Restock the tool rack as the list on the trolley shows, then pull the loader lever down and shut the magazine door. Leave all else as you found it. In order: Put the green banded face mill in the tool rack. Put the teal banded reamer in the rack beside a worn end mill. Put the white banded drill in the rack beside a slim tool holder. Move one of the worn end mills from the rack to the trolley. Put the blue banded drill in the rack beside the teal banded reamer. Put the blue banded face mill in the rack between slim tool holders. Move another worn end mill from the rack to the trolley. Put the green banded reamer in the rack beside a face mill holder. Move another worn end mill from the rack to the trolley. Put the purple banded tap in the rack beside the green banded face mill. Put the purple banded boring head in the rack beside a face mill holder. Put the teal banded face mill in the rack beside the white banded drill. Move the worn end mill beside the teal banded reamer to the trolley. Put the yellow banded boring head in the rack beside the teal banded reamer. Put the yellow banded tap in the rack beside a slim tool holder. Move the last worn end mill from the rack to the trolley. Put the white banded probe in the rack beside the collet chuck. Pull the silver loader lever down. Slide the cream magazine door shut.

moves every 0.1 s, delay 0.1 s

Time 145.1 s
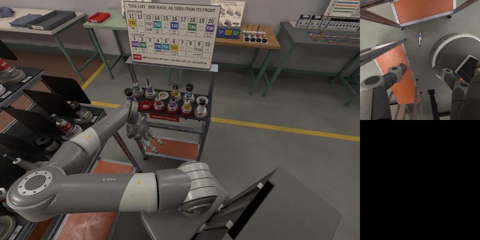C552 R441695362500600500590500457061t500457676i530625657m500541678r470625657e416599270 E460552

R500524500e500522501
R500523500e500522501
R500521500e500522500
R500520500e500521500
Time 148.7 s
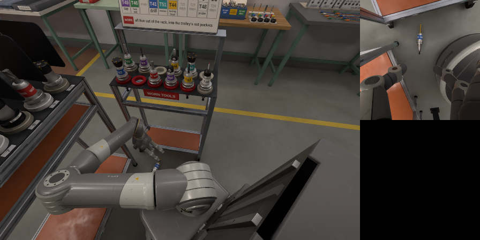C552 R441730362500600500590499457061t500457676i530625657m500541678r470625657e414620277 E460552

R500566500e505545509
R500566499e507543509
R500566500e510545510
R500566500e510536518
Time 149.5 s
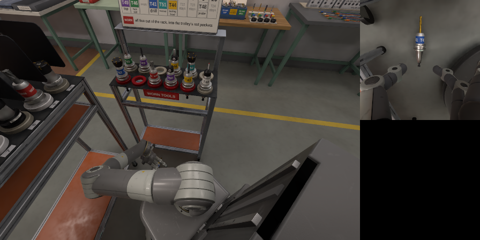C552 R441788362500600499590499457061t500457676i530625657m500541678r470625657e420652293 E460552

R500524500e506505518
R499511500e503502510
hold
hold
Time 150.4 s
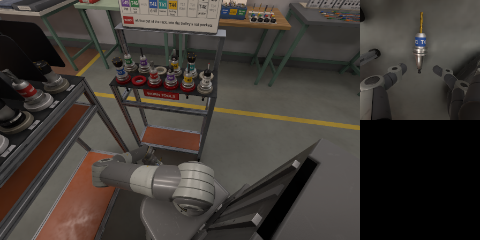C552 R441800362500600500590500457061t500457676i530625657m500541678r470625657e423655301 E460552

R501525500e502524501
R500523500e501522501
R500520500e500520500
R500518500e500519500
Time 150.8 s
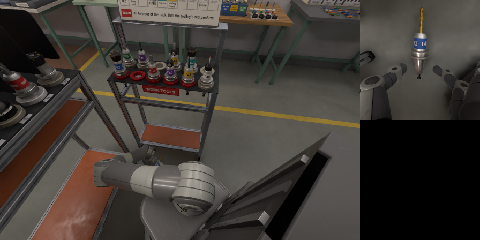C552 R441802362500600500590500457061t500457676i530625657m500541678r470625657e423656302 E460552

R500516500e499517499
R500510500e497512499
Re498504499
hold
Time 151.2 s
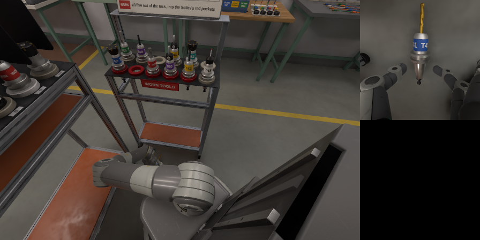C552 R441800362500600500590500457061t500457676i530625657m500541678r470625657e423655301 E460552

hold
R500501500
hold
R500500500e500497504
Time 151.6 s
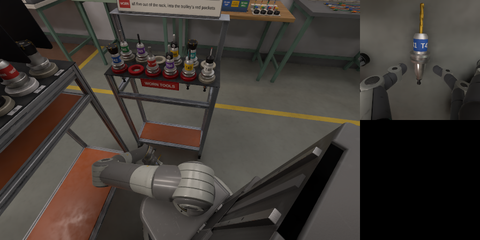C552 R441800362500600500590500457061t500457676i530625657m500541678r470625657e423655301 E460552

Re500494511
Re500490514
R500500501499500500500e501489518
R504499508497500501500e505490527
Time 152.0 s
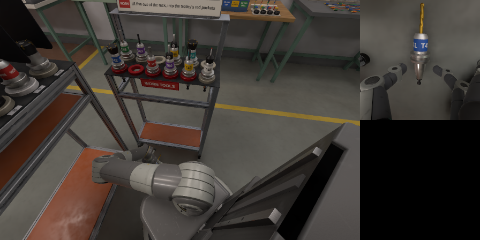C552 R441800362500600500590500457061t500457676i530625657m500541678r470625657e423652305 E460552

R507499515495500503500e511496535
R510503523492500504500
R511510525491499504500
R509522517494499503500
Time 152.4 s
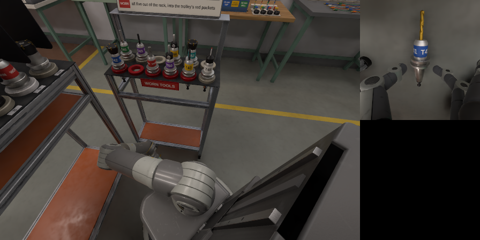C552 R443800368496600493590500457061t500457676i530625657m500541678r470625657e427650319 E460552

R505530508
R502527502
R500519501
R499509500e505506503
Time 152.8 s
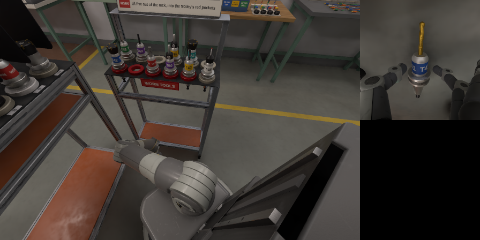C552 R446811373494599487591500458061t500457676i530625657m500541678r470625657e437661327 E460552

R500503500500500500500e503500505
Re501499503
hold
hold
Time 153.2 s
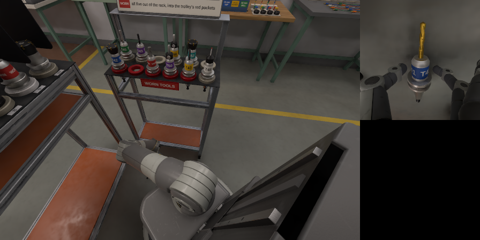C552 R446813373494599487591500458061t500457676i530625657m500541678r470625657e438662329 E460552

R500501499
R500502499t500505500m500495500e501499503
Rt500512500m500488500e502498504
Rt500512500m500487500
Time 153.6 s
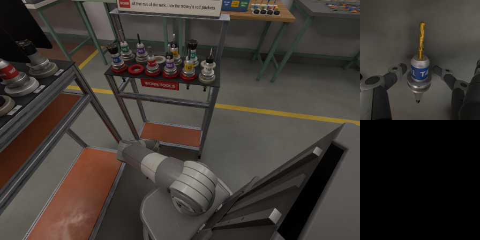C552 R446814373494599487591500458058t500458676i530625657m500539678r470625657e438662329 E460552

Rt500512500m500487500
Rt500508500m500493500
Rt500507498i500497502m500489497r500497503
Rt500517494i500494505m500475490r500495505
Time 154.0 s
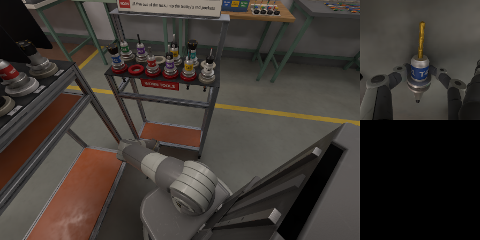C552 R446814373494599487591500458036t500468677i530625657m500528679r470625657e439662330 E460552

Rt500525490i500493506m500462482r500493506
Rt500526490i500492506m500462482r500492506
Rt500527489i500492506m500461481r500492506
Rt500527490i500492506r500492506
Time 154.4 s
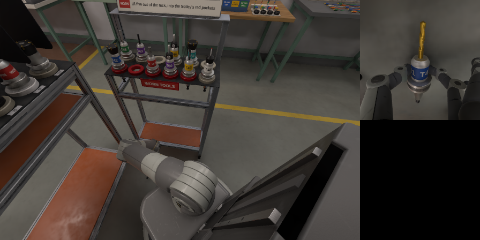C552 R446814372494599487591500458032t500470675i530616664m500526678r470616664e439662330 E460552

Rt500526490i500492505r500492505
Ri500492505m500460481r500492505
Ri500492505r500492505
Ri500492505r500492505
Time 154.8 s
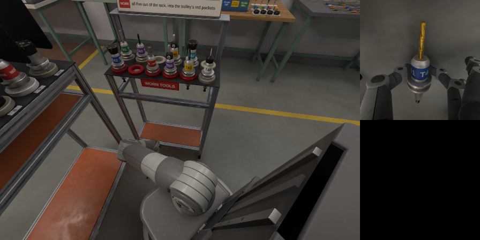C552 R446814372494599487591500458032t500471675i530607670m500526678r470607670e439662330 E460552

Ri500492505r500492505
hold
hold
Ri500499500r500499500
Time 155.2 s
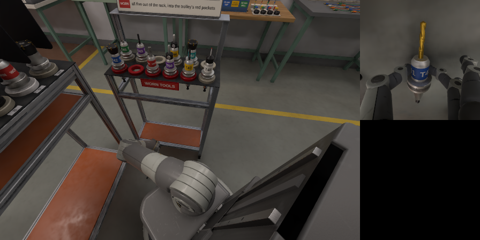C552 R446814372494599487591500458032t500471675i530598676m500526678r470599675e439662330 E460552

hold
hold
Ri500499500r500498501
Ri500498501r500497501
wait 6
R500498500502500499500
R500497499503500498500
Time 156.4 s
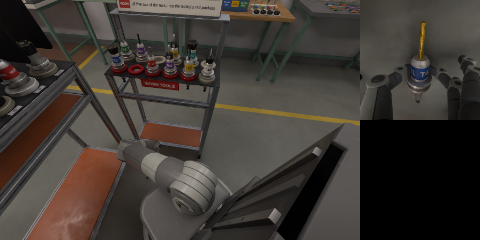C552 R446814372494599487591500458032t500471675i530596676m500526678r470595676e439662330 E460552

R499496499504499498500
R499496499505499498500
R499496499505500498500
R500496499505500498500
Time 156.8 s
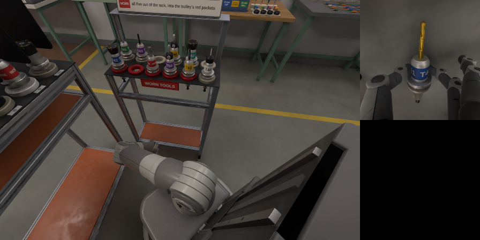C552 R446813372497600493591500458032t500471675i530596676m500526678r470595676e435661325 E460552

R500495499505500498500
R499495499505500497500
R499495499505500497500
R499495499505500498500
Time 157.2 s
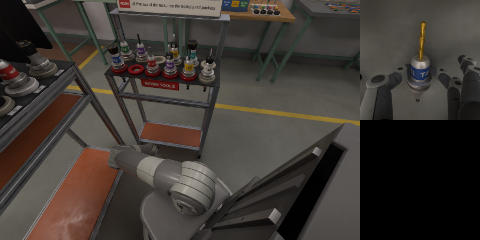C552 R445812371500600501591500458032t500471675i530596676m500526678r470595676e432660320 E460552

R499495499505500498500
R499495498505500498500
R499494498505500498500
R499494498505500497500e493493491
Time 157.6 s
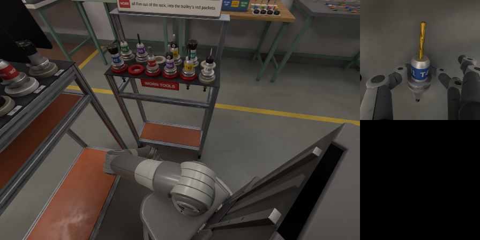C552 R445811371504600509591500458032t500471675i530596676m500526678r470595676e429659313 E460552

R498494498505500497500e493491493
R498493497505500497500e493492490
R498490495507500497500e491493480
R497487494509500496500e489493473
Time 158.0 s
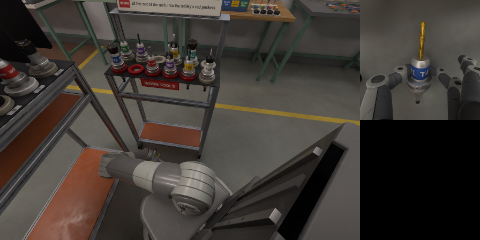C552 R445809370508598516591500458032t500471675i530596676m500526678r470595676e426657309 E460552

R497486493510500495500e489491474
R496484493510500495500e490489479
R496484492510500495500e491489480
R496486492510500495500e493492483
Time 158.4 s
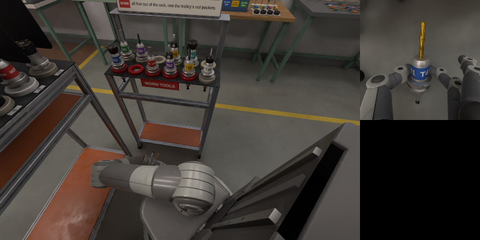C552 R444805368514594530591500458032t500471675i530596676m500526678r470595676e422654299 E460552

R498489492509500496500e495492492
R497490493508500497500
R498491493507500496500
R497491493508500496500
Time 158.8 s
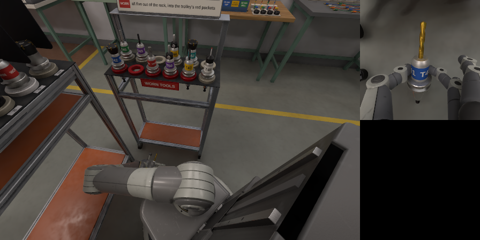C552 R443800365520588543591500458032t500471675i530596676m500526678r470595676e420650293 E460552

R496490492509500496500
R495490490509500496500
R495490490509500496500
R495491490510500495500
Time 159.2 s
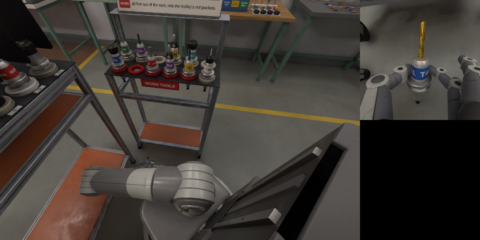C552 R441797362525581554591500458032t500471675i530596676m500526678r470595676e419648291 E460552

R496493491509500496500
R497494492506500497500
hold
hold
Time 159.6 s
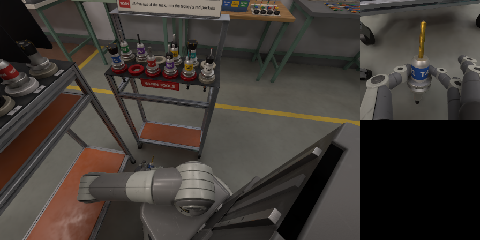C552 R440794359529572563591500458032t500471675i530596676m500526678r470595676e419650285 E460552

hold
Re500499507
Re500497515
Re500495522
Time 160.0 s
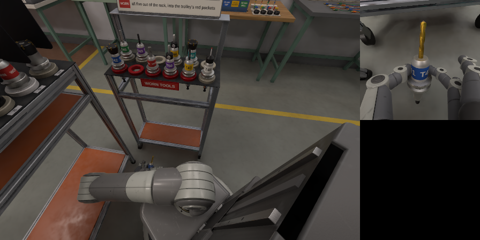C552 R440794359530571564591500458032t500471675i530596676m500526678r470595676e419650286 E460552

Re501493530
Re502491540
Re504490550
Re504487557
R499498498502500499500e506489564
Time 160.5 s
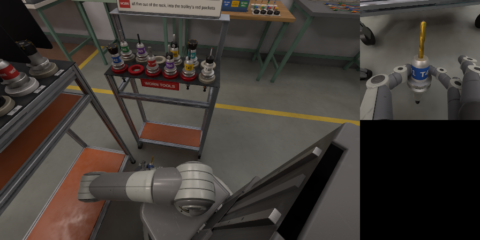C552 R440794359530571564591500458032t500471675i530596676m500526678r470595676e419650286 E460552

R495496497504500499500
R494494494505499498500
R496494491507500497500
R495495490506500498500
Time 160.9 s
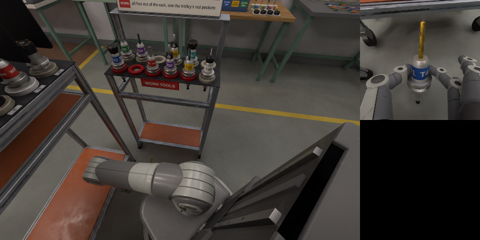C552 R439792357532566568591500458032t500471675i530596676m500526678r470595676e420648300 E460552

R495495490500500500500
R495494490495500502500
R495494489493500503500
R494495488493500504500
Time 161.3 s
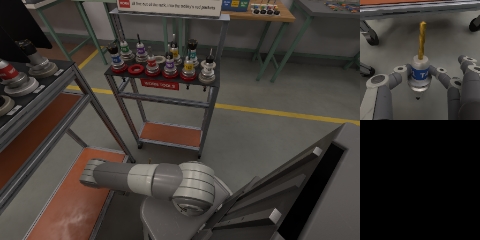C552 R437790353531567567591499458032t500471675i530596676m500526678r470595676e419646297 E460552

R494495488493501504500
R495496488493501504500
R494496488492500504500
R494496488492500503500
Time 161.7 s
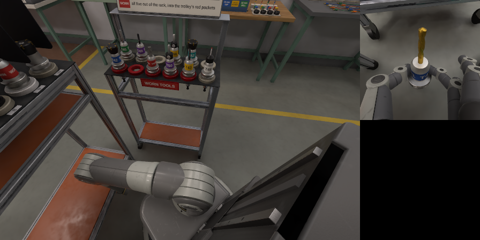C552 R435788349528574561591500458032t500471675i530596676m500526678r470595676e418639300 E460552

R495497489493500503500
R497498492493500504500
R498499495494500503500
R499500497494500502500
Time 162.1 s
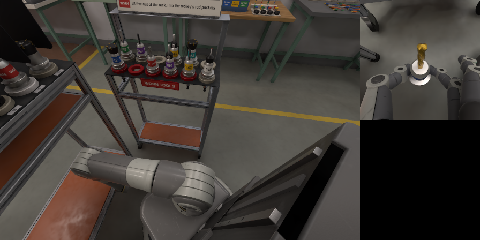C552 R433787345524581553591500458032t500471675i530596676m500526678r470595676e417633302 E460552

R499500498495500503500
R500500498495500503500
R500500498495500502500
R499500498495500502500
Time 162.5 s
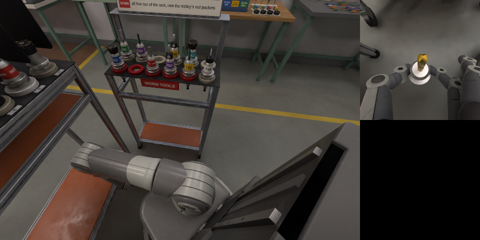C552 R433787344522586547591500458032t500471675i530596676m500526678r470595676e417629306 E460552

R499500498496500502500
R499500498496500502500
R499500499495501502500
R499500499495500503500
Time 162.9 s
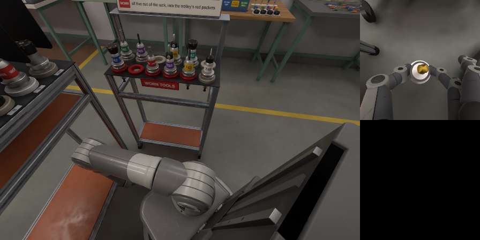C552 R432787343520589542591500458032t500471675i530596676m500526678r470595676e418627309 E460552

R499500499495500503500
R500500498495500502500
R499500499496500502500
R499500499496500502500
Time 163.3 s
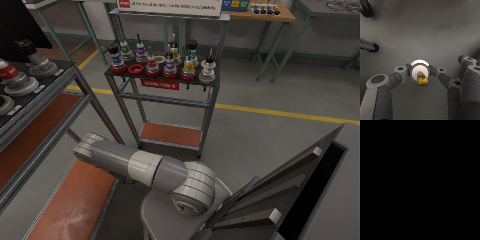C552 R432786342517592535591500458031t500471675i530596676m500526677r470595676e419624313 E460552

R499500499495500502500
R499500500495500502500
R499500500496500503500
R500500500496500503500
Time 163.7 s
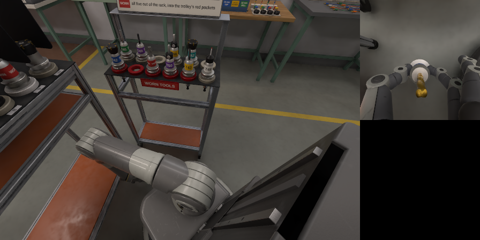C552 R431786342514594530591500458031t500471675i530596676m500526677r470595676e421622317 E460552

R500500500495500503500
R499500499493500503500
R499500499491500504500
R499500500489500505500
